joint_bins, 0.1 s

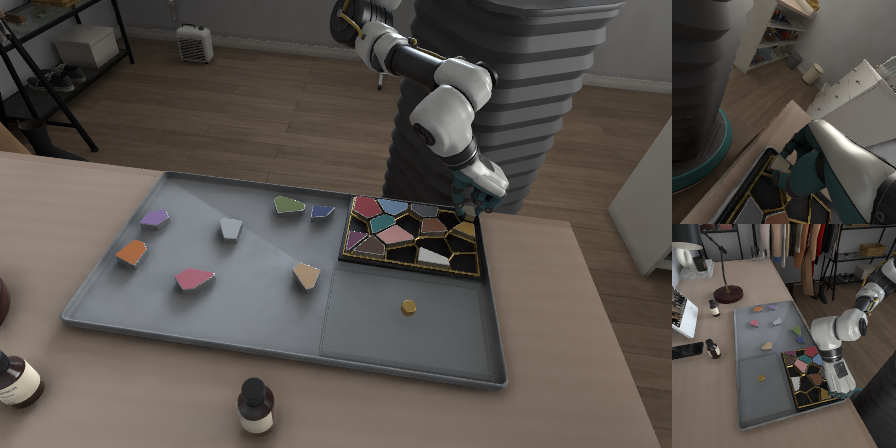R joints -17 27 114 58 -77 -62, 288 -236 43, 0 0 -100, 33 94 0, 8, tips 15 31 124, 16 63 125, 7 45 63, -10 43 56, -22 42 51. Torso joints 429. Base. Camera 716 -700 544, -65 29 -70, 36 93 5

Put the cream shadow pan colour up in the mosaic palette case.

128 127 127 127 128 127 0 128 128 128 128 128 128 128 128 128 128 128 128 128 128 128 128 128 128 128
